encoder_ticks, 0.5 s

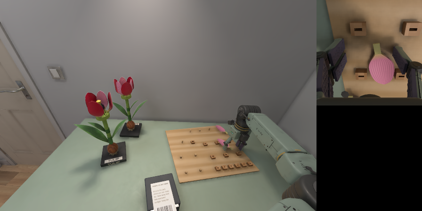R joints 61 92 -90 69 -89 91 -14, 795 -283 26, 0 -1 -100, -37 93 -1, 80. Torso joints 619. Base. Head 14 31. Camera 243 22 591, 83 21 -52, 24 -97 0
2738,3092,1022,2828,1038,3078,1894,80,619,0,0,2048,2207,2406

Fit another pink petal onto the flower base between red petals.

2720,3094,1022,2847,1040,3078,1930,66,619,0,0,2048,2206,2406
